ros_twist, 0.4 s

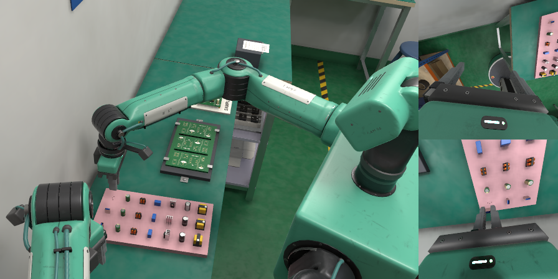R 631 51 73, 0 1 -100, -41 91 1, 12. L 439 376 223, 0 0 -100, 0 -100 0, 110. Camera 109 632 915, 31 -69 -65, -86 -49 11

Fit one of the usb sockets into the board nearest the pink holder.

right_twist: {linear: {x: -0.096, y: -0.210, z: 0.009}, angular: {x: -0.01, y: 0.00, z: -0.03}}
right_gripper: {position: 0.000}
left_twist: {linear: {x: 0.000, y: -0.001, z: 0.000}, angular: {x: 0.00, y: 0.00, z: 0.00}}
left_gripper: {position: 0.110}
